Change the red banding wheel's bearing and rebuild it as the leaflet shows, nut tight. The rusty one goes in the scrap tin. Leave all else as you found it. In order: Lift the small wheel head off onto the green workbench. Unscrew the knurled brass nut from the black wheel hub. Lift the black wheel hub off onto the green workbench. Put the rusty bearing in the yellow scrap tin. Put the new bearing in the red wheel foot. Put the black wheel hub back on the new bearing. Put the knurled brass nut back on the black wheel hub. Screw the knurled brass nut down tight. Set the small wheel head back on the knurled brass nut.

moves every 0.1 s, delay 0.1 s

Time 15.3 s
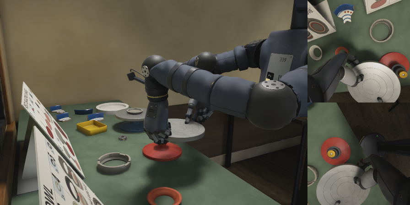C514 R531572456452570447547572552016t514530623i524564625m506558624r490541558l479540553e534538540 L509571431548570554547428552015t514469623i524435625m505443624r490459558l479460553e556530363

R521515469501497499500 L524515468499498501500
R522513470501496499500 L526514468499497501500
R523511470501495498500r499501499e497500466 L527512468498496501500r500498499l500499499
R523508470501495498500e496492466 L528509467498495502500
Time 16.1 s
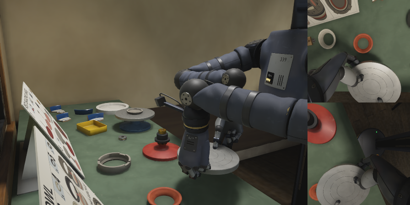C514 R550583431458570442540572557016t515530623i524564625m506558624r490542556l478541551e533542513 L531583403541570559540428557015t514470623i524435625m505443624r490457556l478459551e584533338

R503530496 L506530496499499501500
R500523500 L501524501
R500514501 L500515502
R500506500 L500507501
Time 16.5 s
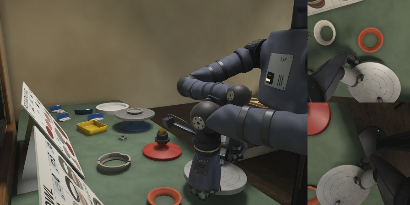C514 R553595427460570440538572558016t514530623i524564625m506558624r490542556l478541551e535547511 L535595399539569561538428558015t514469623i524436625m505443624r490457556l478459551e590536335

hold
Lt504476491i497515495m500510495
hold
Rt503518494i498488496m499493497r500501500 L500502502t503482494i498512497m500508497
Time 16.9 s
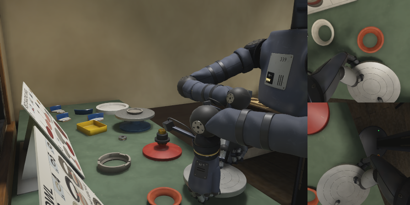C514 R553596427460569440538572558015t515530623i524564625m506557624r490542556l478541551e536548511 L535596399539569561538428558015t515470623i523436625m505443624r490457556l478459551e590537336

R500501501t501506498i499496499m500497499r500501500 L500502501t501494498i500504499m500503499
R501501502t500499500i500501500m500501500r500499500 L500501500t500501500i501499500m500499500
R501501503t500498500i500502500m500502500r500499500 L499501499t500502500i501498500m500498500
R503500505t500498500i500503500m500504500 L497501497t500502500i500497500m500497500
R506499510t500498500i500504500m500504500 L493499490t500503500i500496500m500496500
